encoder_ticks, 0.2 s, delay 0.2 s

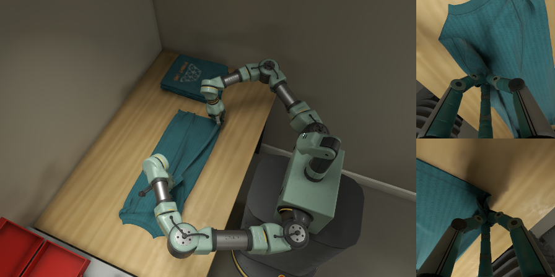R joints 104 46 -107 90 -109 111 6, 495 -300 61, -19 0 -98, -98 1 19, 3, tips 0 -5 147, 8 7 147, -10 6 146. L joints 104 31 -97 83 -114 112 15, 559 177 125, 0 0 -100, 100 0 0, 2, tips 0 10 146, 7 -4 146, -7 -4 146. Torso joints 266. Base. Camera 184 553 1297, 22 -50 -84, -93 -37 -3
3227,2574,827,3070,804,3307,2117,3,0,-5,147,8,7,147,-10,6,146,3237,2398,940,2995,750,3319,2222,2,0,10,146,7,-4,146,-7,-4,146,266,0,0,2048

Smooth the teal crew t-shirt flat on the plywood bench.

3214,2545,816,3010,813,3315,2076,37,0,24,125,-26,-14,115,23,-14,116,3198,2345,924,2858,745,3283,2155,37,0,-18,127,-27,16,114,26,15,115,266,0,0,2048
